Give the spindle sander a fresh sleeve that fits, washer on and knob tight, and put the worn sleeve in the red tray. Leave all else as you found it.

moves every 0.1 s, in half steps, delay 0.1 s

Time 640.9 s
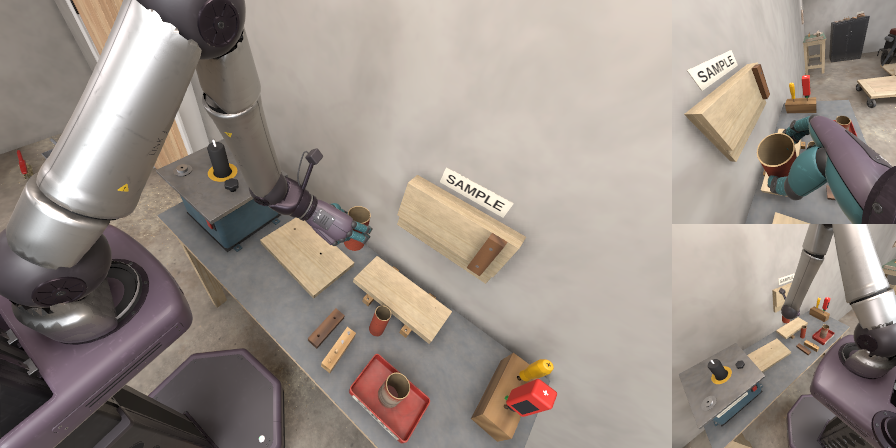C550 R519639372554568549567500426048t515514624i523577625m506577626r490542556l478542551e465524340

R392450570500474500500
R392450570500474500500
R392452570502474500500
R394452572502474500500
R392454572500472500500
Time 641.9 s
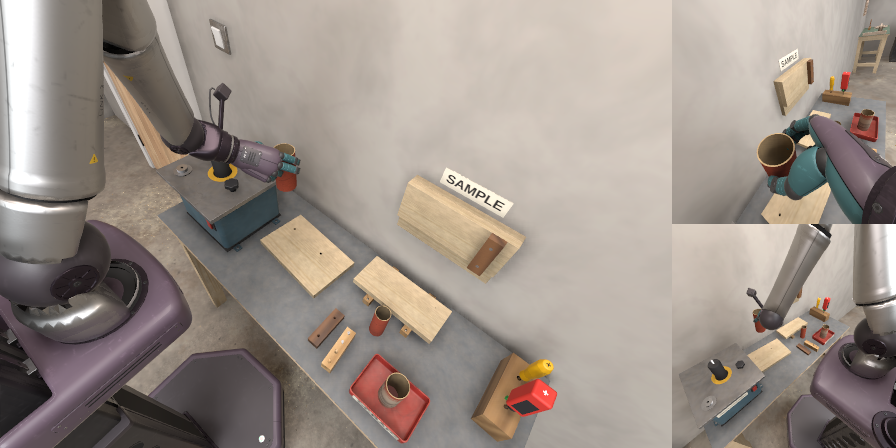C550 R472620404532568566590499456048t515514624i523577625m506577626r490542556l478542551e441511340

R390464573502472500500
R390464573502472502500
R390468573502472502500
R390470575500474500500
R390476575500474500500
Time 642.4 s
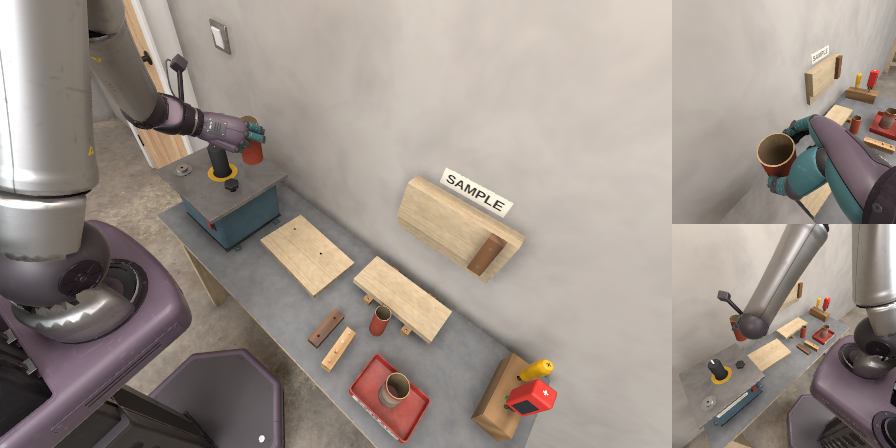C550 R449613420519568571597500474048t515514624i523577625m506577626r490542556l478542551e435510342

R388480577500474500500
R390486575500474500500t501518498m500488497
R392492572500474500500
R407506561502478500500
R432522544502484502500
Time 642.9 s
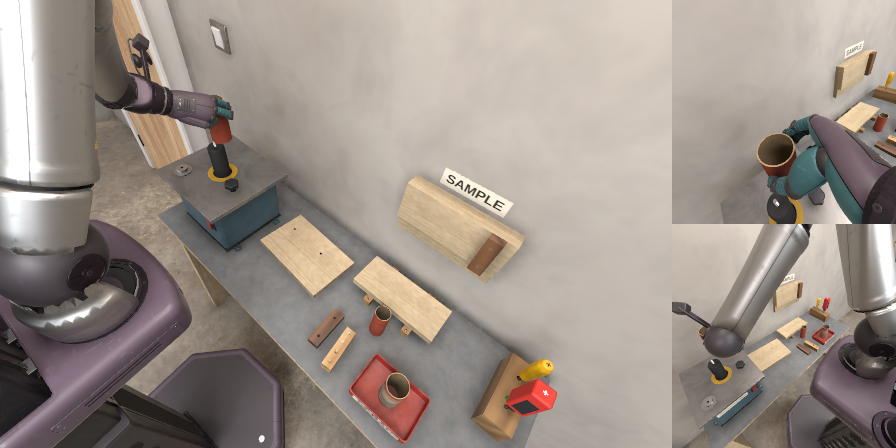C550 R425610437506568573600499493048t515514625i523577625m506577626r490542556l478542551e431513350

R461536524502490502500
R484544509
R496538500
R500524496
hold
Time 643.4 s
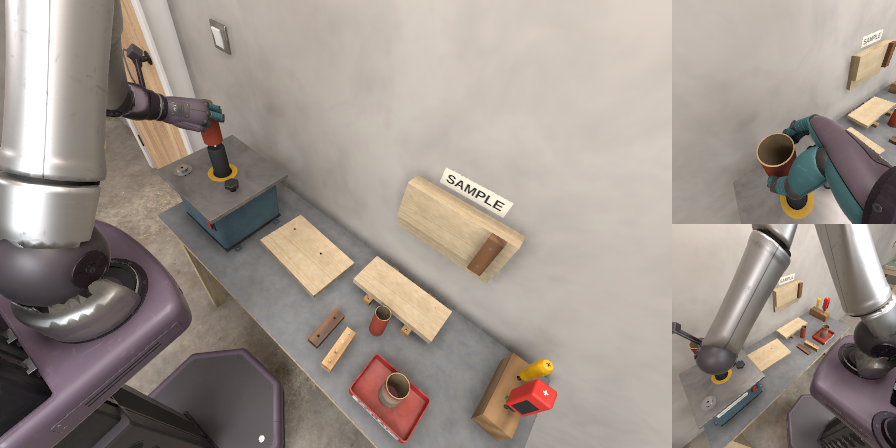C550 R418618442501568574600500498048t515514625i523577625m506577626r490542556l478542551e429519359

hold
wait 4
R502498494
hold
hold
hold
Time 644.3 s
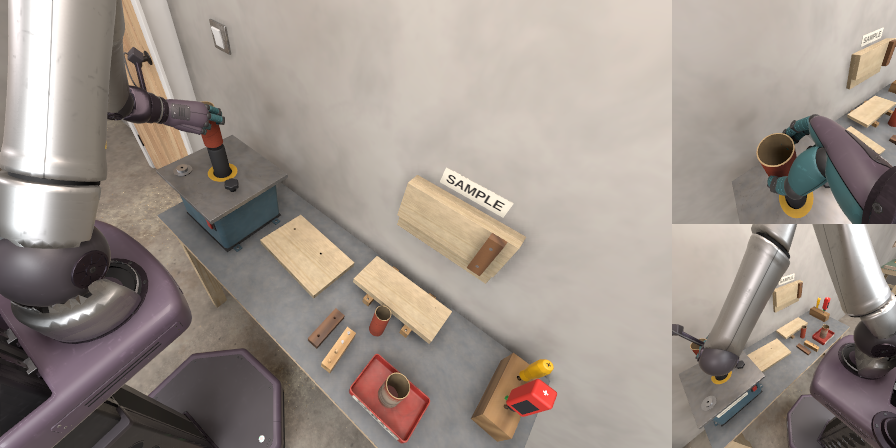C550 R418619441501568574600500498048t515514625i523577625m506577626r490542556l478542551e429520359

hold
R502506498498500498500
R504514498496500498500
R504522498
R502526498
R500526496
R500526496
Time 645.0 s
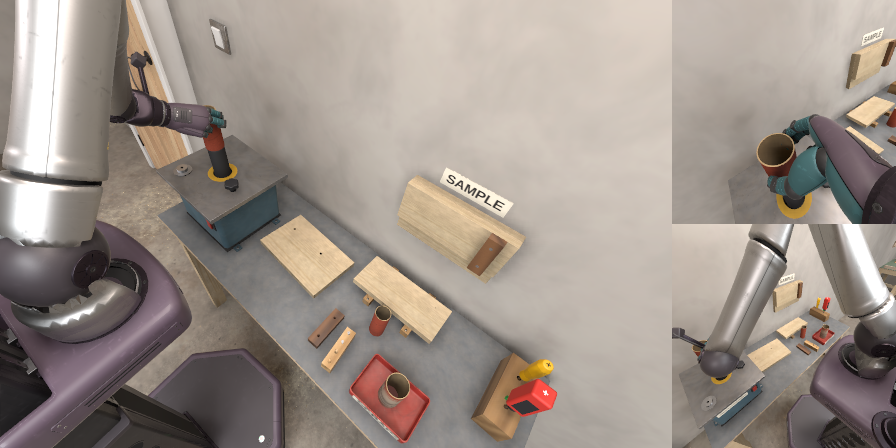C550 R419621441502569572600499498048t515514625i523577625m506577626r490542556l478542551e429522361

R502532496t502518497
R502542498
R500554498e504542540
R500566496
R500572496
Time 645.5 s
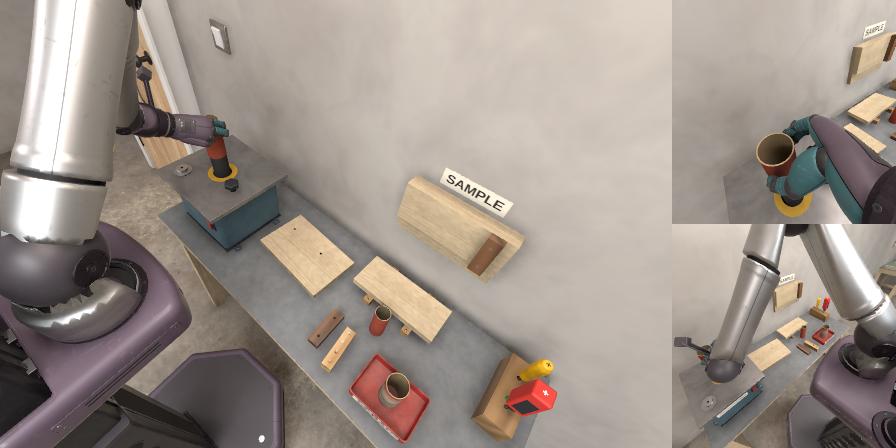C550 R419630441502569572600499498048t516514625i523577625m506577626r490542556l478542551e429527367

R500574496
R500574496
R500570496
R500556496
R500540496
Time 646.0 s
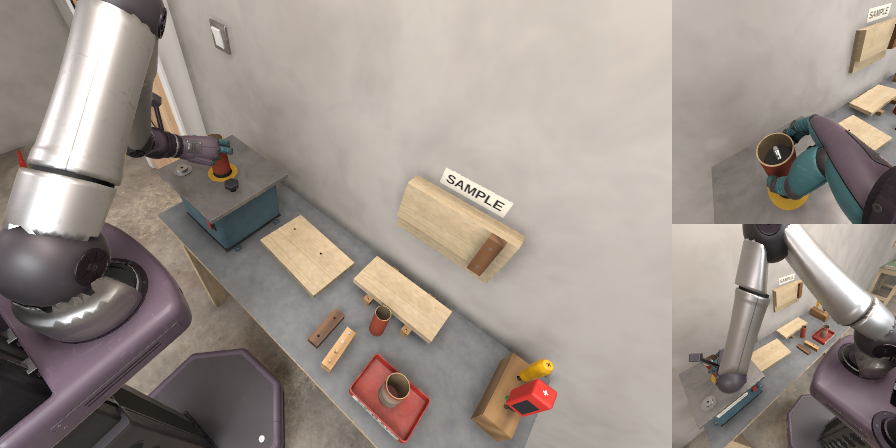C550 R419645441502569572600499498048t516514625i523577625m506577626r490542556l478542551e429538376

hold
R500508498500500500500
hold
hold
hold
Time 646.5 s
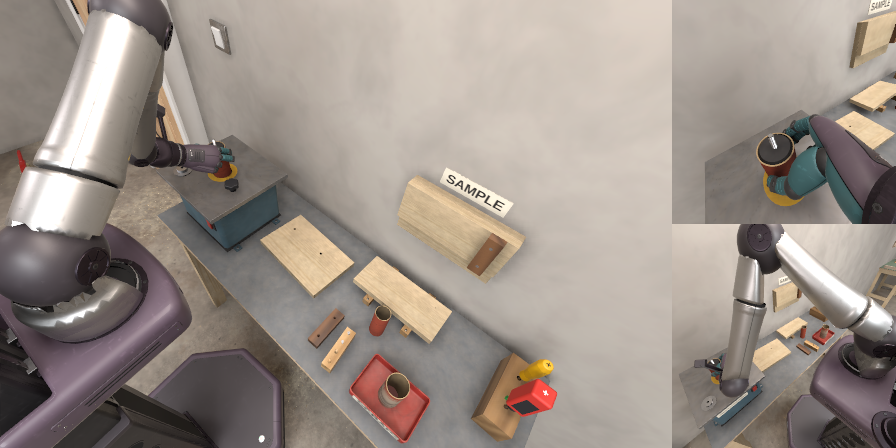C550 R419651441502569572600499498048t516514625i523577625m506577626r490542556l478542551e428542379

Rt500509499i500497499m500494498
Rt499500500i500499500m500499500
Rt500498500i500502500m500502500
Rt500496500i500504500m500504500
Rt500494500i500507500m500509500r500499502l500499501
Rt500496500r501497503l501498505
R502498496t500499500i500503500m500504500r500498506l500499504
Rr500499504l500499503
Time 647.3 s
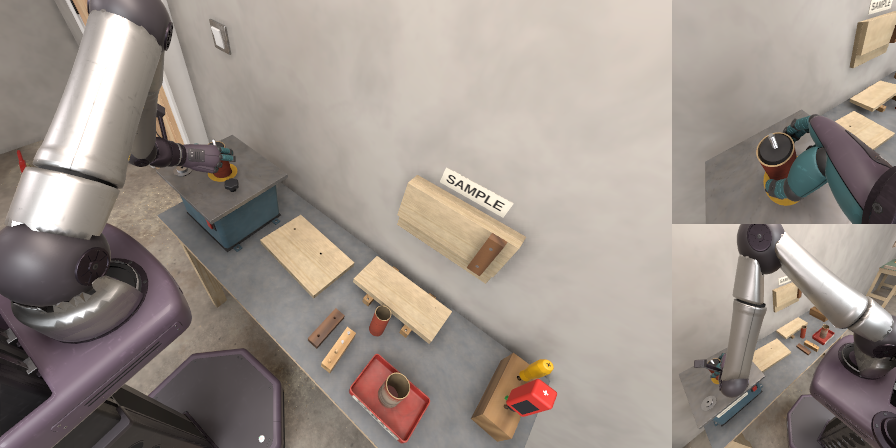C550 R419651441502569572600499498062t515507625i524584625m506585626r490541558l478540552e428542379

R502494492t500494500i500507500m500506499r500500503l500499504
R501488488r500500502l501499504
R501472478r500500502
R500450466r500500502
R499430454r500500502l500500501
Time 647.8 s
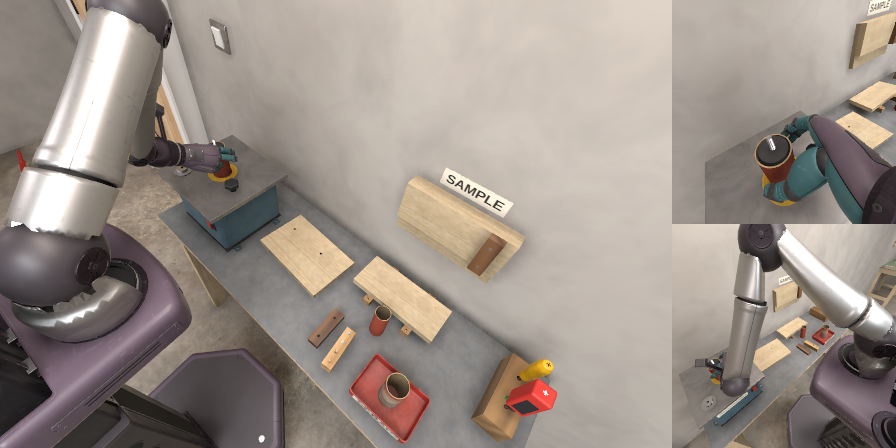C550 R419649440502569572600499498074t515502625i524591625m506592625r490540563l479539558e428541378

R499414446r500500502
R499412444
R499420450
R500442462
R501466478
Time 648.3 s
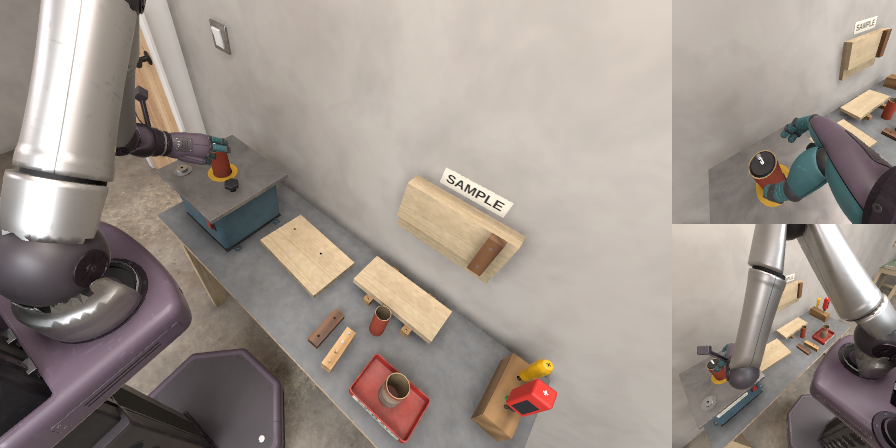C550 R419635431502569572600499498075t515501625i524592625m506592625r490540566l478539559e429526366

R499486490
hold
hold
hold
Rt500499500i499502500m500494499
Rt499495500i496507500m499475491
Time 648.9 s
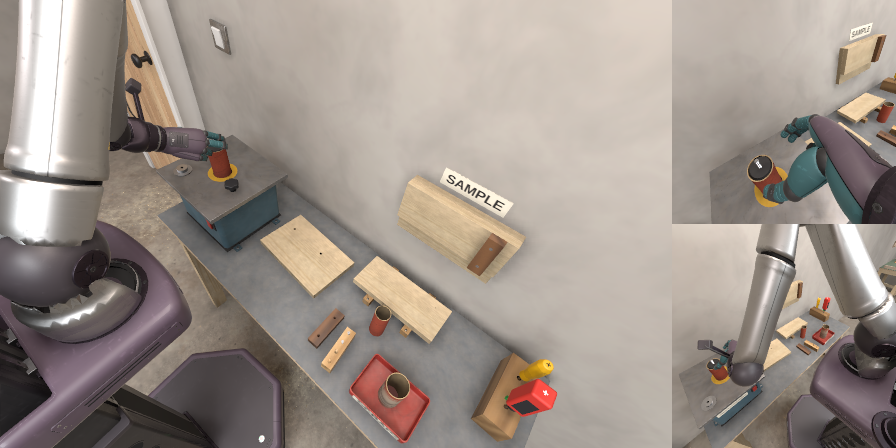C550 R418629428502569572600499498075t515501625i524592625m506592625r490540566l478539559e429522362

Rt500490499i494510500m499460474
Rt500488498i494509499m500461460
Ri496507498m499478462
Ri498504498m500491480
Ri498504499m501497493
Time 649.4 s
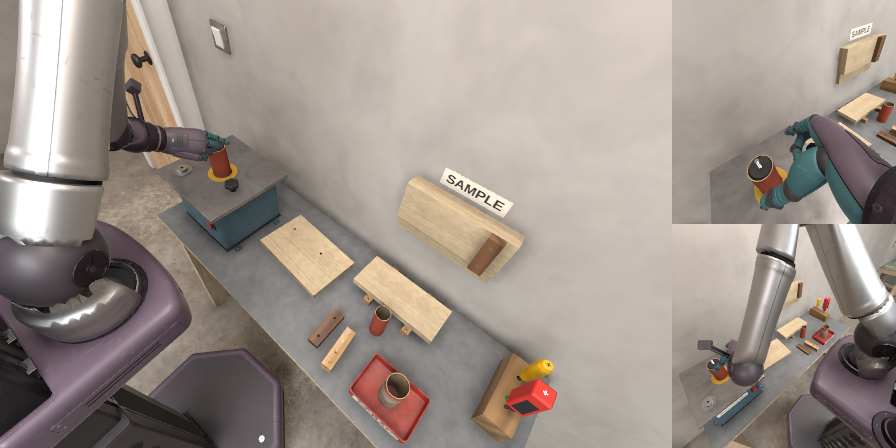C550 R418629428502569572600499498069t515489623i517602625m505546585r490540566l478539559e429522362

Rm501499495
hold
hold
hold
hold
hold
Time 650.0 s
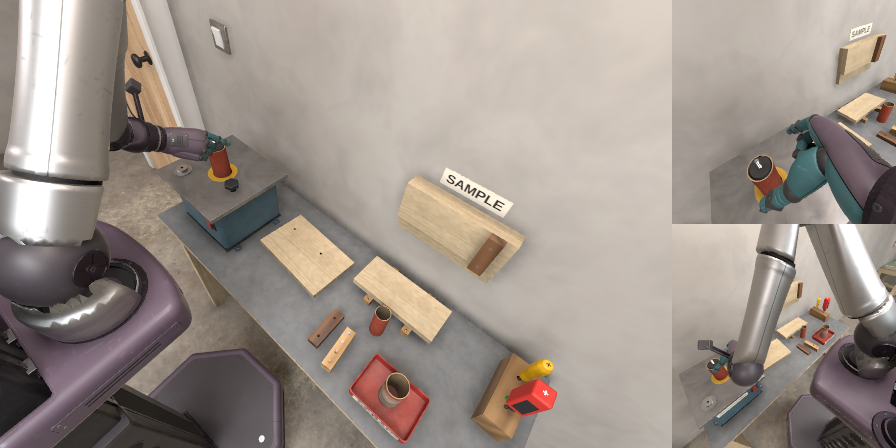C550 R418629428502569572600499498071t515488623i515605624m506543574r490540566l478539559e429522362

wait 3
R490492503496488496500t500516501i500484500
R479486509489478491500t500518498i500483498
R465480516483464485500t500516495i500485494
R453478521479454481500t500512488i501486483
R447480525477448479500t501511486i501488486
R443486527477446477500t501509491i500495495
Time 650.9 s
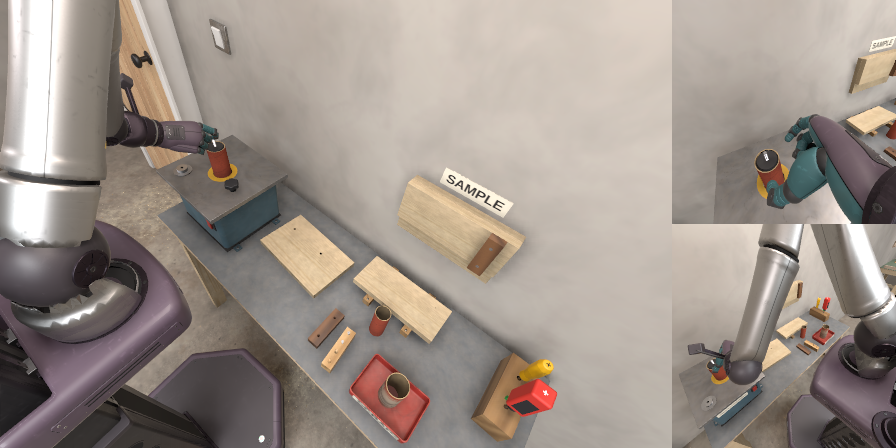C550 R414627429496574567599494512043t515507620i515586620m506543574r490540566l478539559e428520360

R443498527477444477500t500505496i500499500m500500499r500500499l501500499
R443510527477444477500t500502497i500499498m499500500r500500501l501500500
R449524525477444477500t499499500i500500499m500500499r500501500
R455536523475446477500t500504499i500496498m500500498r500501498l500501498
R463546518475446477500t500501499i500499499m500500501r500501500l500500501
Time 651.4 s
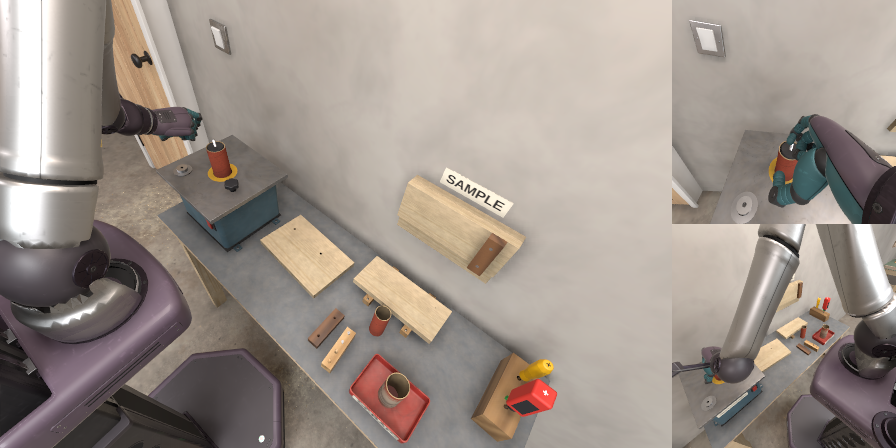C550 R401628436486587548582484555027t516517608i516576608m506543574r490540566l479539559e427519359

R467550516475446479500m500500501r500500501l500500501
R469554514477446479500
R471556514477446479500
R473558514477446477500
R473558514477444477500e496534534
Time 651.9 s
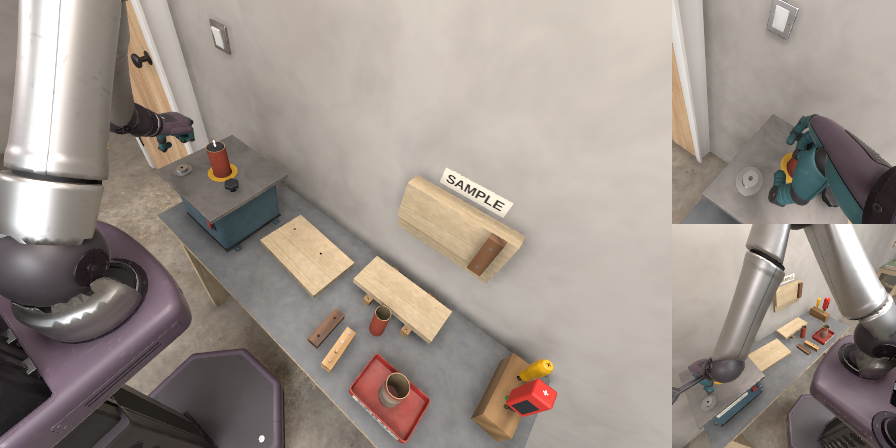C550 R394639439486596525552486584026t516518607i516575607m506543574r490540566l479539560e427524364

R473558514477446477500e490534535
R475556511477448479500
R479546509481456483500
R482534507485464487500
R490520503491478490500
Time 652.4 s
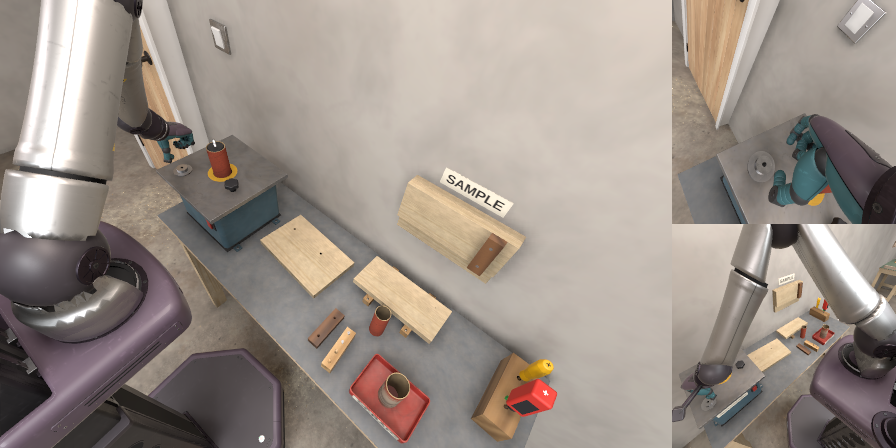C550 R389651441496600504515496599026t516518607i516575607m506543574r490540566l479539560e425530371

hold
hold
hold
hold
R502522496
R504546496
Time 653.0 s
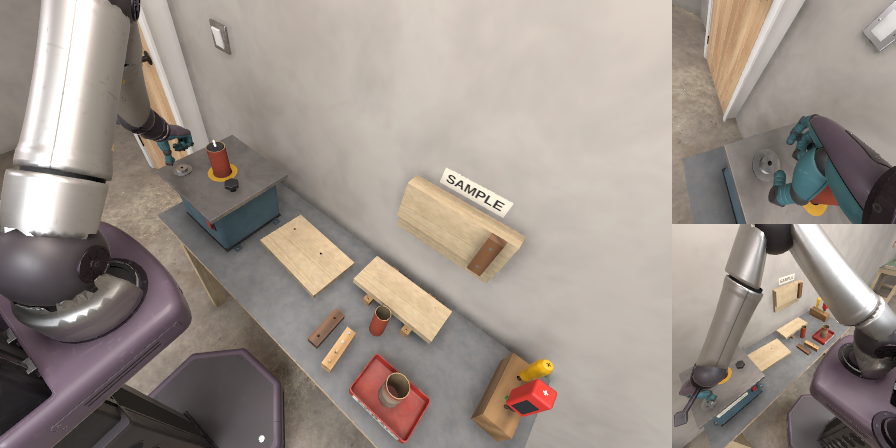C550 R388654442500600500506500600026t516518607i516575607m506543574r490540566l479539560e423532372

R504564496
R502564498
R502552498
R500538496500500500500
R500520496
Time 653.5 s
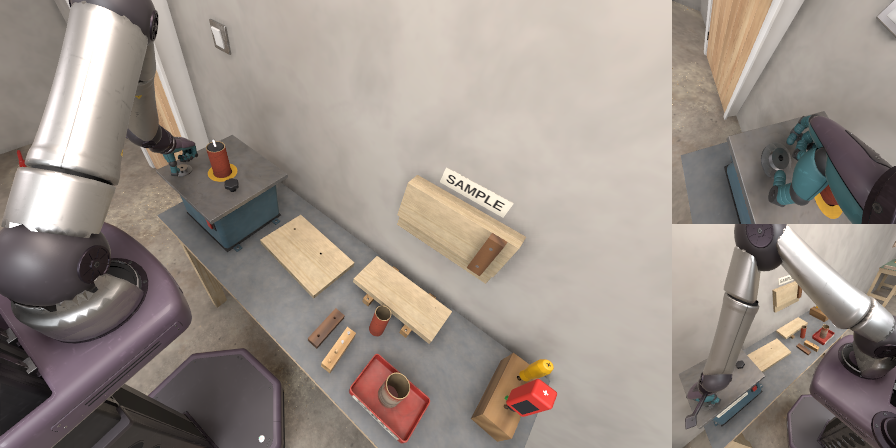C550 R388665442500600500506500600026t516518607i516575607m506543574r490540566l479539560e424540378

hold
hold
Rt501506500i501495501
Rt501505500i500499500
Rt500503499i500497499m500500499r500500499l500500499
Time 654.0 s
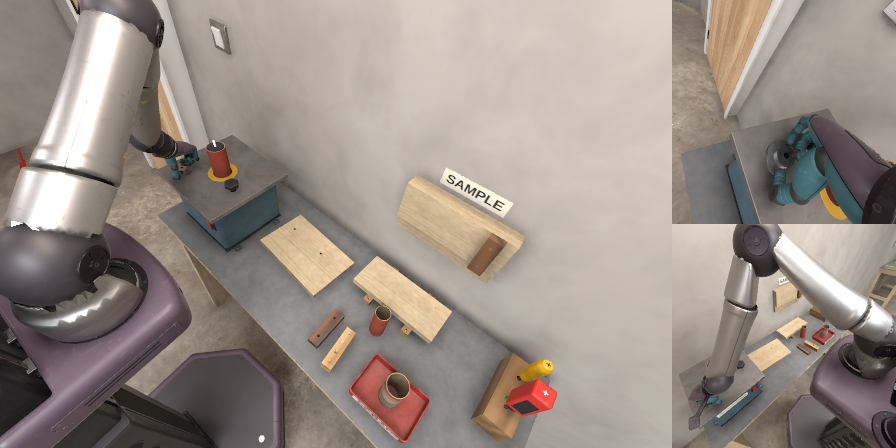C550 R388668442500600500506500600022t516521607i517573607m506543574r490540566l479539560e424542380

Rt500504498i500495498m500500497r500500497l500500497
Rl501500497
Rt501504499i501495499m500500497r500500497
Rt501504500i501496500m500500497r500500497l501501497
Rt501504500m500500497
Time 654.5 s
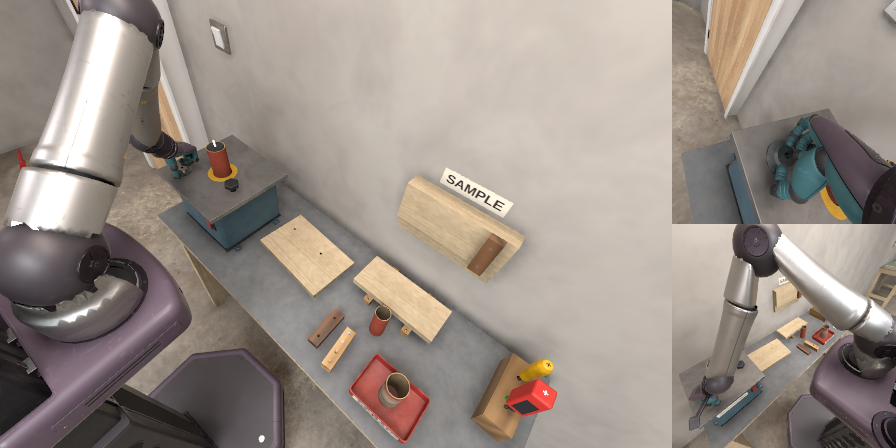C550 R388668442500600500506500600015t517525605i517568606m506543571r490540563l479539557e424543380

Rt500505499i500495499m500500497r500500497l500500498
Rt500505499m500500497r500500497l500500498
Rt500506499i500494499m500500497l500500498
Ri501494499m500500497r500501497l500501498
Rm500500497l500501498
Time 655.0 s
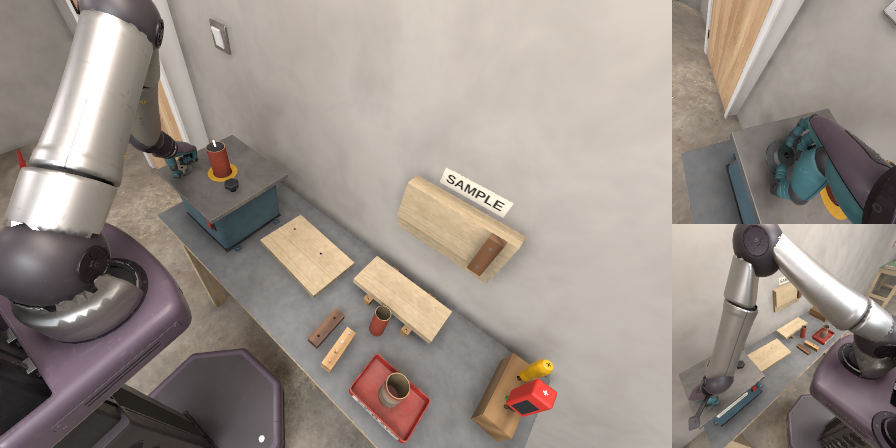C550 R388668442500600500506500600015t517526606i517568607m506544566r490540559l479540553e424542380

hold
Rt501506498i501494498m500501498r499501499l500501499
R502490498
R502472498500502500500
R504446498500506500500m500501500r500502499
R508422498500510500500e492442462
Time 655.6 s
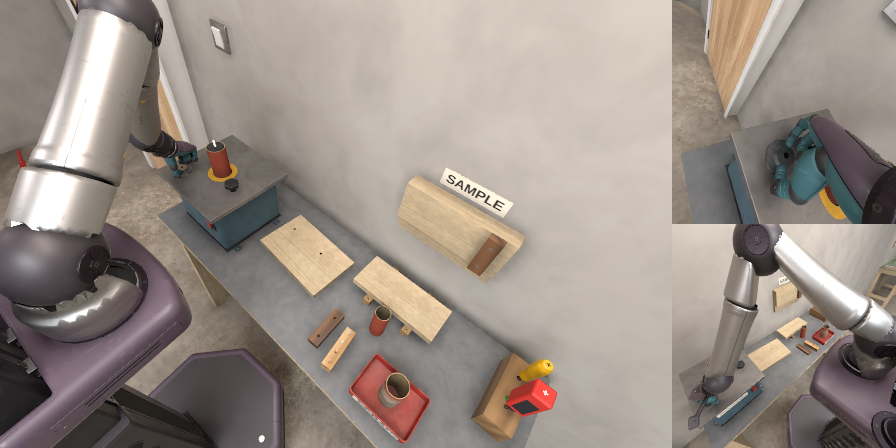C550 R388667442500600500506500600015t517526606i517568607m506545563r490542556l478541551e424541379

R516402497500516500500
R526388496500522500500
R536380498500526500500
R548382497500528500500
R568396496500528500500
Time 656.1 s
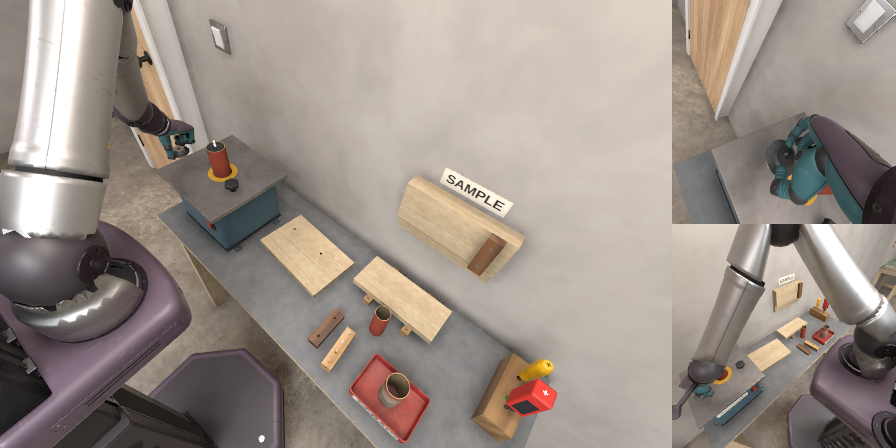C550 R391650442500600500516500599015t517526606i517568607m506545563r490543556l478542551e423527368

R588416497500528500500
R606442498500528500500
R610468500500526500500
R596490498500522500500
R570508498500516500500
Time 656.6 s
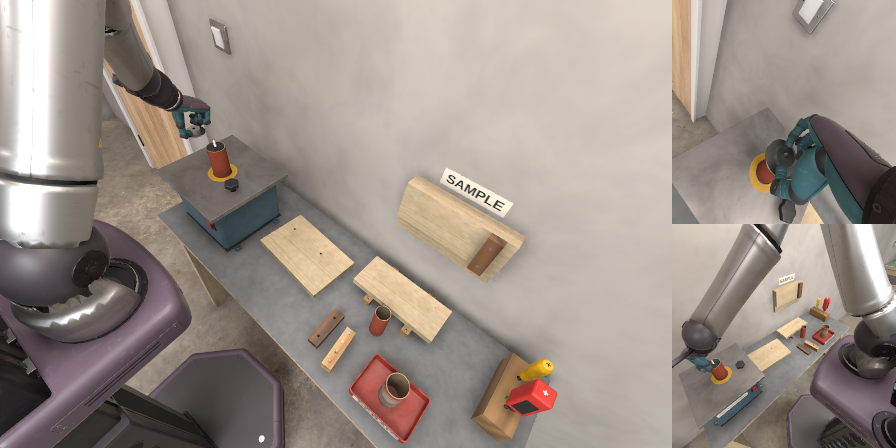C550 R410631442500600500537500593015t517526606i517568607m506545563r490543556l478542551e429518357

R540520498500510500500
R518526497
R506522496
R502512496
hold
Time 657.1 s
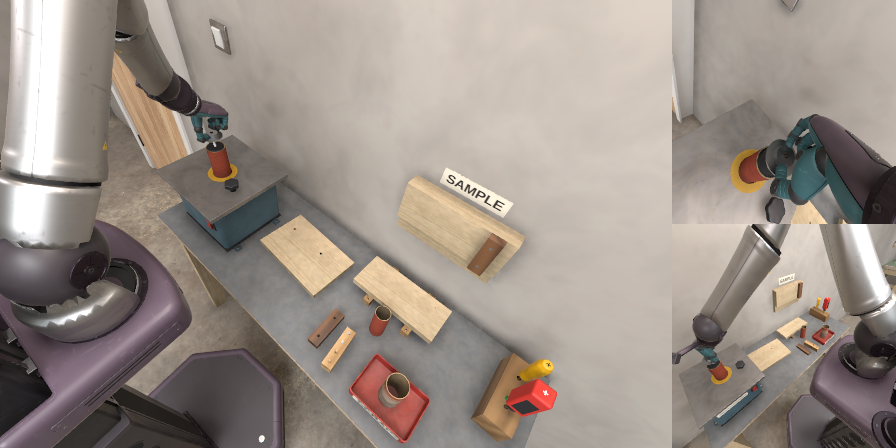C550 R419635442499600500544500590015t517526606i517568607m506545563r490543556l478542551e431519358

hold
hold
R500500498
R500504498
R500506498
R500508498
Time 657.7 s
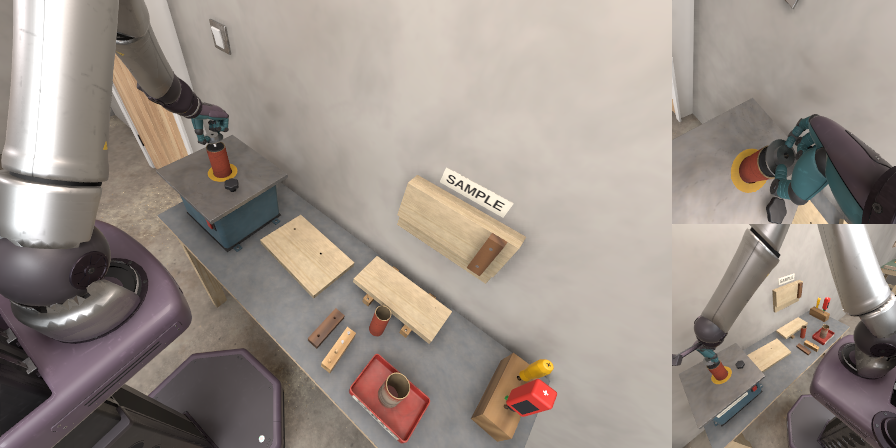C550 R419636442500600500544500590015t517526606i517568607m506545563r490543556l478542551e431520359

R500510496
R500510496
R500512496
R500510498
R502510498
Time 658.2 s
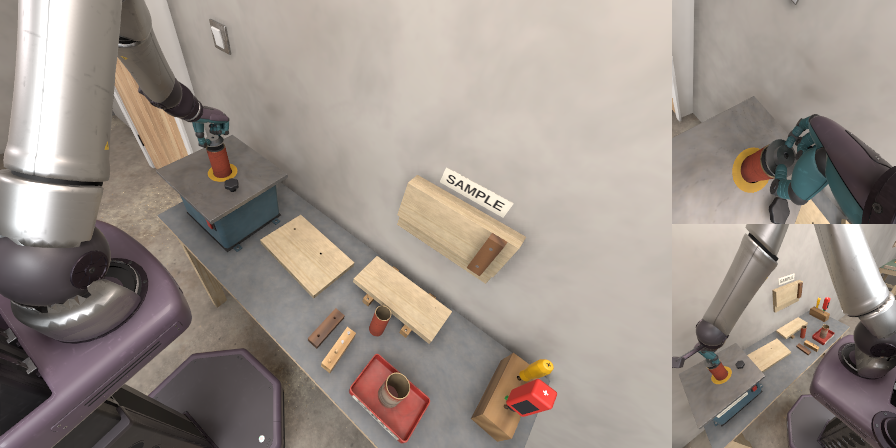C550 R419639442500600500544500590015t517526606i517568607m506545563r490543556l478542551e431521360

R502510498
R502510496
R500512496
R500512496
R500512496
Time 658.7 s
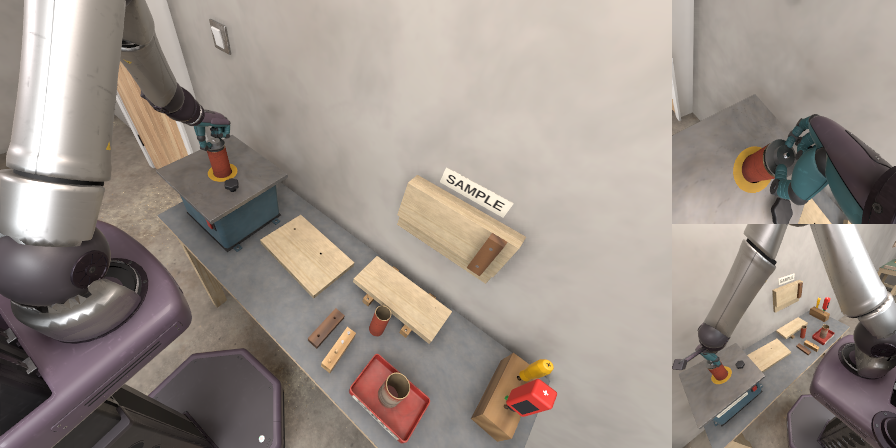C550 R419642442500600500544500590015t517526606i517568607m506545563r490543556l478542551e431522362

R500508498
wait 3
Rt500503499i500497499
Rt500500501i500499500
Rt500498500i500502500
Rt500495501i500504500
Rt499495500i499505500
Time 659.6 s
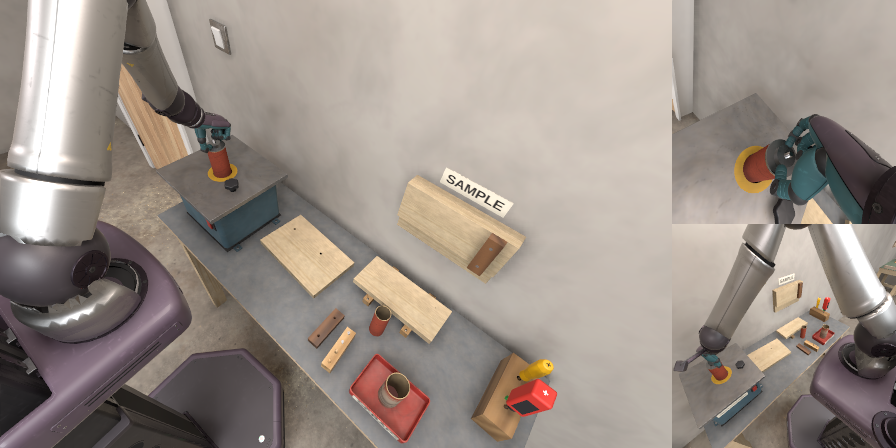C550 R419643442500600500544500590017t517525607i517568607m506545563r490543556l478542551e430523363

hold
hold
Rt500498500i500502501
R500492496
R500476496
R500458496t500500499i500502500
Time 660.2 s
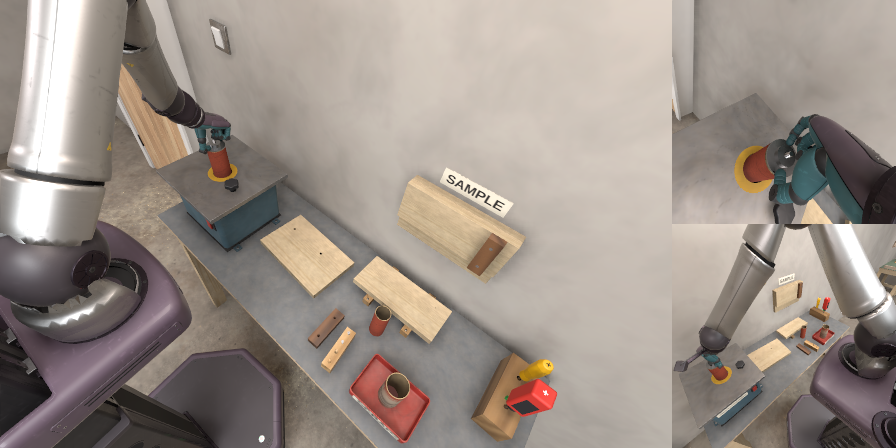C550 R419643442500600500544500590025t516519607i517573607m506545563r490543556l478542551e430523363

R502444498t500501500i500500499m500499505r500499502l501498502
R502444496i500499500m500499506r500498506l501498506
R502448498i500499500m500500506r500498504
R500462498m500500506r500498506l500499503
Rm500499505r500499505l500500502
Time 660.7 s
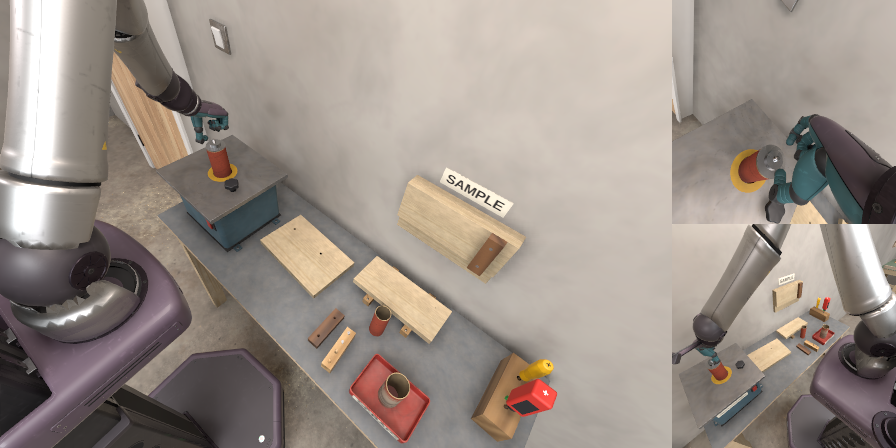C550 R419633442500600500544500590024t516520607i517574607m506544568r490541560l479539556e431519357

R500490496m500499504l500500502
hold
Rm500500501r500500501l500500502
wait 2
Rt501498504i500504506m500500505
Rt502490513i501514515m499502521
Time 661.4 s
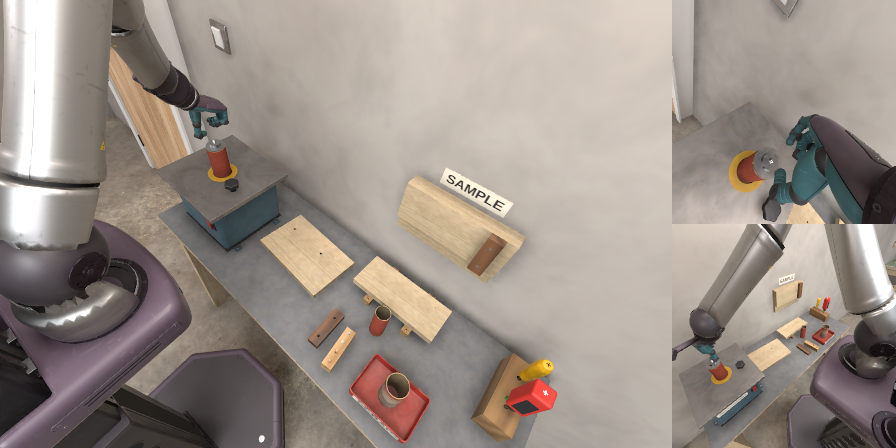C550 R419631442500600500544500590023t516520607i517573607m506543574r490540566l478539559e432517356

Rt500479517i501525517m499522542
Rt498472512i504526509m500555544
Rt499478504i506513502m501553528
Rt499488499i506506499m501537508
Rm501518500
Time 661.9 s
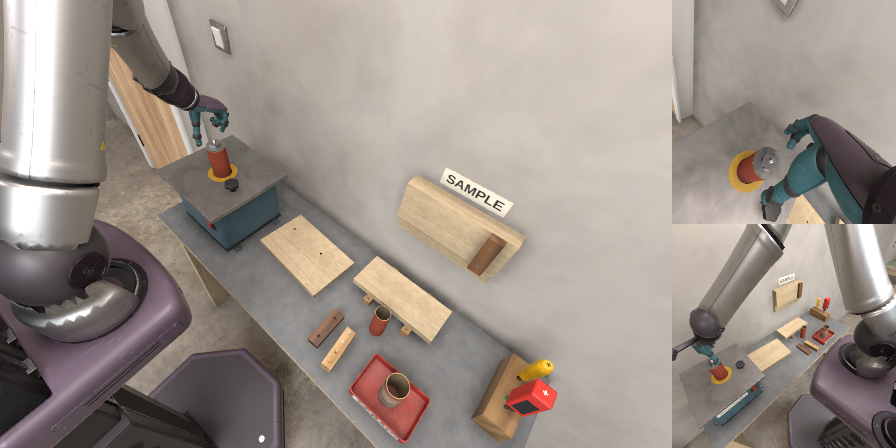C550 R419631442500600500544500590089t516492624i520603625m506588625r490540566l478539559e432517356

hold
R504498494t499506501i500493501m500493500
R513496477500506500500t499511501i500488501m500488500
R526496456500512498500t500515501i500487501m500488500
R540508432500520498500t500512500i500489500m500488500
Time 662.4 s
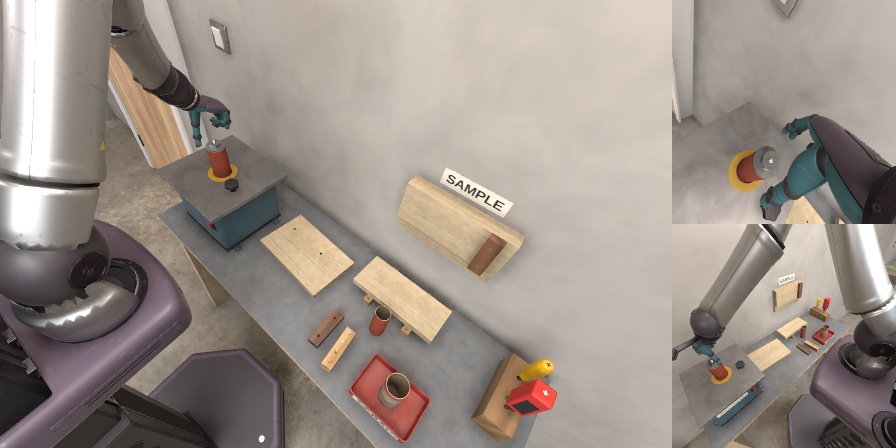C550 R419631441500600500545500589088t515494624i524598626m506597625r490540566l478539559e432517355

R549526417500526500500t500511500i500489500m500488500
R547554419500530500500t500505500i500490500m500495500
R542574429500530500500t500505500i500497500m500495500
R529578448500526500500t500504500i500498500
R520566465500520500500t500502500m500498500
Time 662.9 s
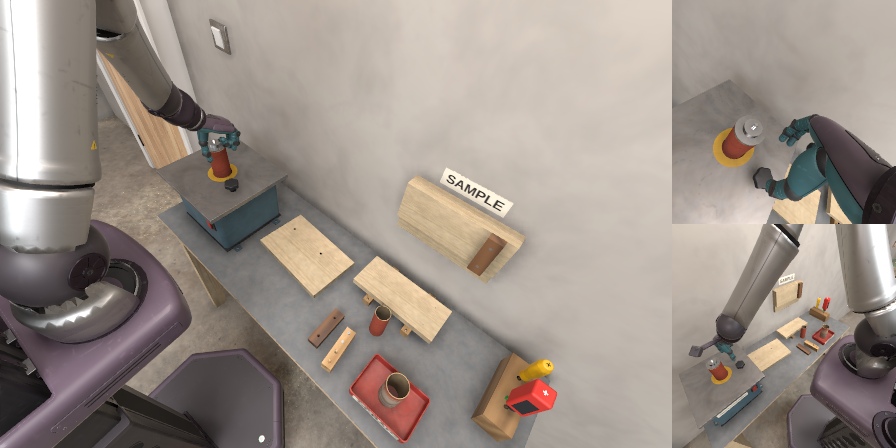C550 R428638427500600500560500580060t515509625i524582626m506584625r490540566l478539559e430515353

R511540479t500506499i500495499m500496499r500500498l501500498
Rt500501500i500499500m500499500r500500501l501500500
R502504494500502498500r500500501
Rm500502500l500500501
Rm500501500
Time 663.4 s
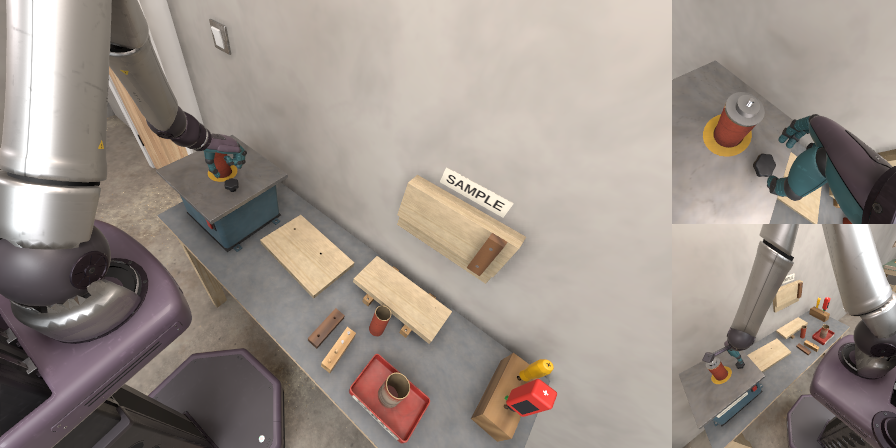C550 R431647423500600500567500574053t515513624i524581626m506580625r490540566l479539559e430519358

hold
R500510498
R500530498
R500546498502500502500t500503500i500499500m500499500
R500554498t500510499i500495499m500495499r500500498l500500499
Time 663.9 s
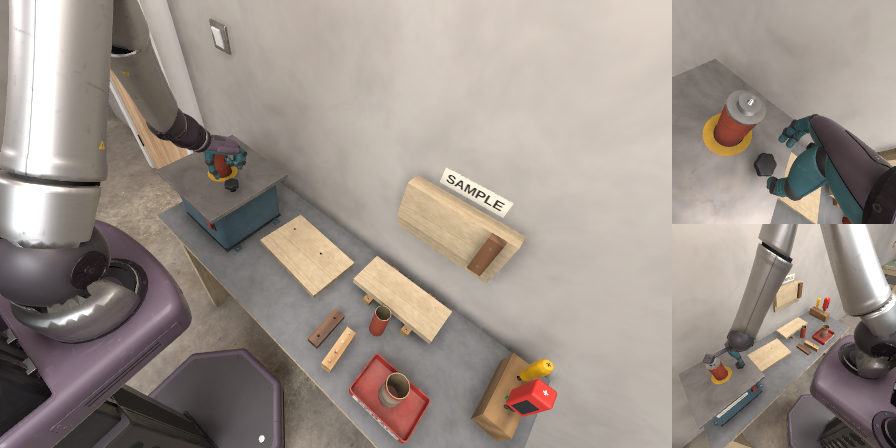C550 R431648423501600500567500574054t515512624i524581626m506581625r490540566l479539559e430520359

R500552496t500504500i500498500m500498500r500500499l501500500
R500548496t501511499i500494499m500494499r500500498l500500498
R500538496t500497500i500501500m500501500r500500501l500500501
Rt500496500i500501500l500500501
hold
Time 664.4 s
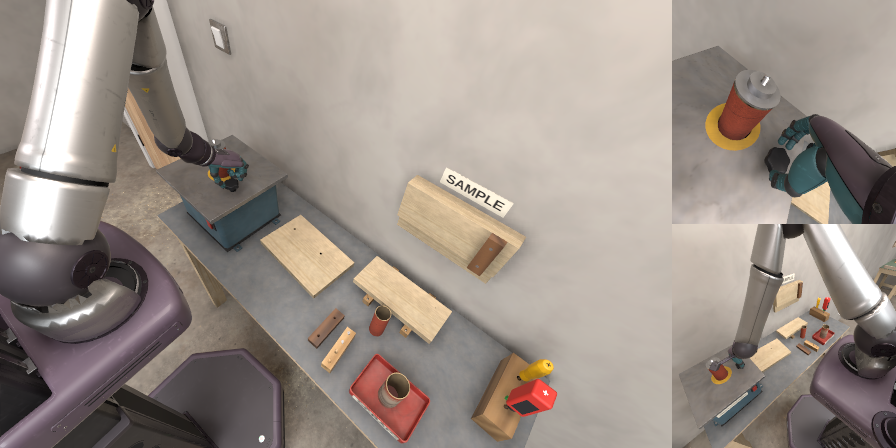C550 R431659423500600500567500574040t516521624i524576625m506576625r490540565l479539558e432527367

hold
R502500496t500512500i500488500m500489500
Rt500512500
Ri500490500m500489500
Rt500504499i499499499m500500499
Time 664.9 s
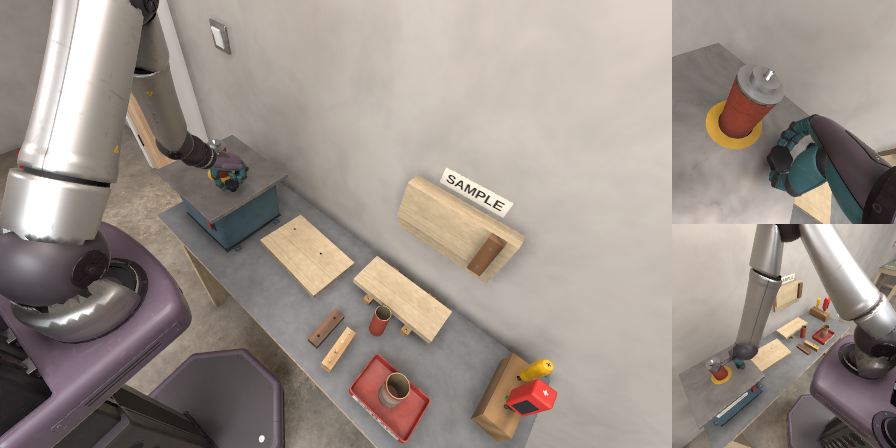C550 R431660423500600501567500574037t515521624i524573626m506573625r490540566l479539560e432528368

Rt501514496i499496498m500497498r500500497l500500498
Rt502522494i499492498m500494497
R500498498i499490498m500491497r500500497l501500497
Rt502521495i498487498m500489497r500500497l501501497
Ri498487497r500500497
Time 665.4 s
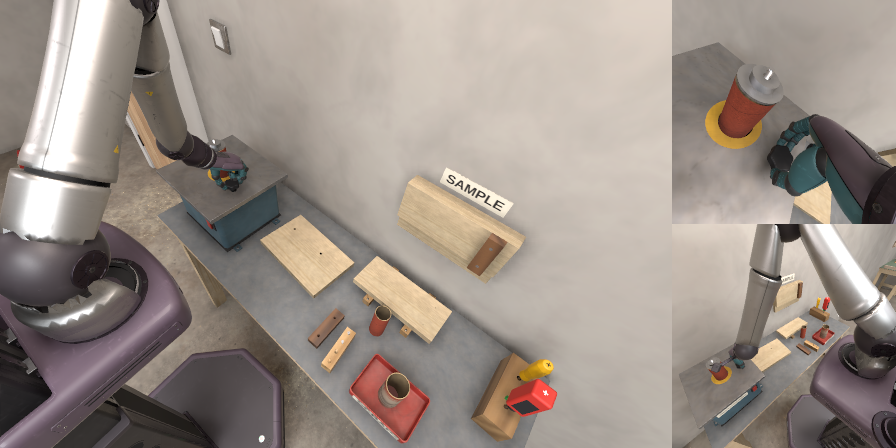C550 R431660423500600500567500574032t515524624i524571625m506572625r490540563l479539557e432528368

Rt502521494r500500497l500500498
Rt502522494r500500497l500500498
hold
R500496498r500501497l500501498
R500478498
R500454498500496500500
